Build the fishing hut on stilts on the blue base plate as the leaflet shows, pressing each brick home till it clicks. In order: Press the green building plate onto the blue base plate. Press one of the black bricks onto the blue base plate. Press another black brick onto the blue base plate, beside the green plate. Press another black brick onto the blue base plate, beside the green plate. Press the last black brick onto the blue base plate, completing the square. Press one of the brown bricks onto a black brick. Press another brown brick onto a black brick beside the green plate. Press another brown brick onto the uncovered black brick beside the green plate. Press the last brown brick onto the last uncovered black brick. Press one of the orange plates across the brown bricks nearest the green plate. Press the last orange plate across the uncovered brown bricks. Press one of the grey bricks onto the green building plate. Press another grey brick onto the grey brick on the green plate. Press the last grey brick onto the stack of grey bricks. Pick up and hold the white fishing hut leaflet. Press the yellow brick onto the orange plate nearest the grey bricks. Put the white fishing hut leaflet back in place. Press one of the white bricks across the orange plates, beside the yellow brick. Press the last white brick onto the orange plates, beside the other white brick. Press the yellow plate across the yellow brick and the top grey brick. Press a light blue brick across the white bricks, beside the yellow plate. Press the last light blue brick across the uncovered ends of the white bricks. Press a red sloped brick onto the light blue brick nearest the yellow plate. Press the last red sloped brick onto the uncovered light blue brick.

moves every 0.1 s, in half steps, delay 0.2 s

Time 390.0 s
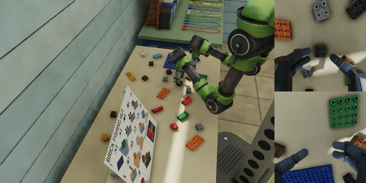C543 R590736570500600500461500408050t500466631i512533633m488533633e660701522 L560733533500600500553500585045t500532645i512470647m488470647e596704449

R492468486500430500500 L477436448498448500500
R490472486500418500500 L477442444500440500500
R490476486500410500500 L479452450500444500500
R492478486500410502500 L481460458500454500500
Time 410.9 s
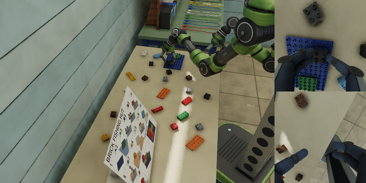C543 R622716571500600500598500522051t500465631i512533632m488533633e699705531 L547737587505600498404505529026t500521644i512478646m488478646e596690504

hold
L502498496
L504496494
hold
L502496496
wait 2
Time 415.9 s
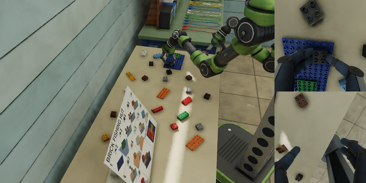C543 R622716571499600500598501522096t500443646i512556647m488556647e698705532 L547740587504600500405504530025t500520643i512478646m488478646e596691503

Rt500505500i500496500m500496500 L502496496t500502500i500498500m500498500
Rt500502500i500498500m500498500 L502482496t500503500i500497500m500497500
Rt500506500i500495500m500495500 L502464490500496500500t500506500i500495500m500494500
Rt500514498i500489499m500489499 L499450464500476502500t500508501i500495500
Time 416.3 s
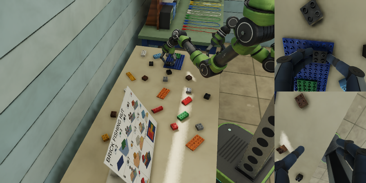C543 R621716571500600500598500522075t500453646i512545647m488546647e698705532 L547740587504600499405504530030t500523644i512475646m488475646e596691503

Rt500503500i500498500m500498500 L497446434498454504500i500496500
Rt500496500i500503500m500503500 L497460412498432504500t500504501m500498500
L497478406500422504500t500502501
L499500414500428504500
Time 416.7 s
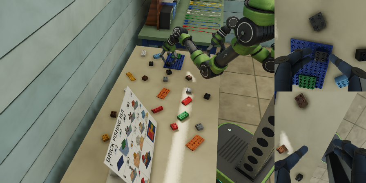C543 R621716571500600500598500522061t500461645i512540647m488540647e698705531 L546732580503600499401503513043t500530645i512470646m488470646e597693500

L499516428498442504500
L499526454498466502500
L500528476498484502500
L500520492
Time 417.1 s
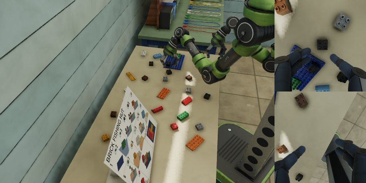C543 R621716571500600500598500522071t500456645i512543647m488544647e698705531 L546732565500600501404501473045t500532645i512470646m488470646e599696494

hold
hold
hold
hold
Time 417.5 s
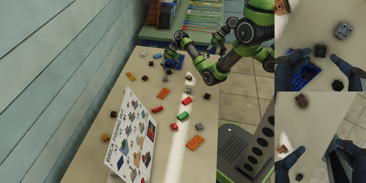C543 R621716571500600500598500522071t500455645i512543647m488544647e698705531 L546735564500600500405500469045t500532645i512470646m488470646e599697493

hold
R502500498
hold
hold
R502498498
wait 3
L502512500
L502526500
L502532500
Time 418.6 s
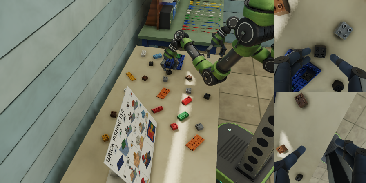C543 R622716571500600500598500522071t500455645i512543647m488544647e699705531 L546735564500600500405500469045t500532645i512470646m488470646e599697493

L500524498
L500514498
hold
hold
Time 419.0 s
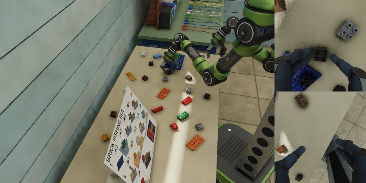C543 R622716571500600500598500522071t500455645i512543647m488544647e699705531 L546740564500600500405500469045t500532645i512470646m488470646e600697492

hold
Lt500496500i500503500m500503500
Lt500488500i500511500m500511500
Lm500511500
Lt500497499i500502500m500502500
